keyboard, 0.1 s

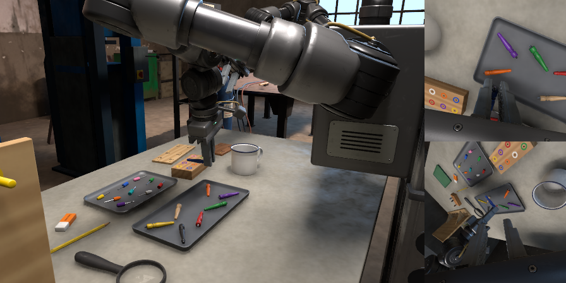R 43 132 1017, -30 71 -64, 65 64 41, 26. L -6 293 796, 8 98 19, -37 21 -91, 11. Base. Camera 397, 0 29 96, 100 0 0

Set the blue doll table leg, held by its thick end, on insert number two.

R> a3 f4 s4 L> r6 w11 i4 e9 j1 x2
